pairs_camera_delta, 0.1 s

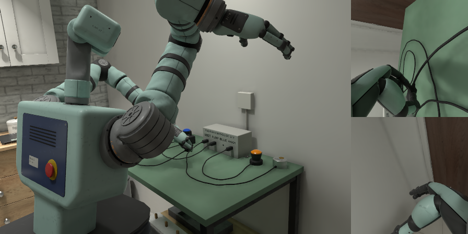R 175 -138 524, 61 32 72, 64 33 -69, 81, tips 13 -10 103, 18 89 104, 3 90 105. L 56 134 1083, 51 70 50, -59 -14 80, 3, tips 15 -27 91, 15 -49 92, 5 -37 55. Base. Camera 424, -6 -97 -22

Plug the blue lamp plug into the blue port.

R: position x=+0 y=+0 z=+0 rotation rx=+0.0 ry=+0.0 rz=+0.1 | L: position x=+48 y=-9 z=+8 rotation rx=+0.6 ry=+0.7 rz=-0.1 grip=-3 thumb thumb_x=+2 thumb_y=-22 thumb_z=-14 index index_x=+5 index_y=+20 index_z=-15 middle middle_x=+0 middle_y=-1 middle_z=-1 | base forward=+0 left=+0 turn_left=+0.0
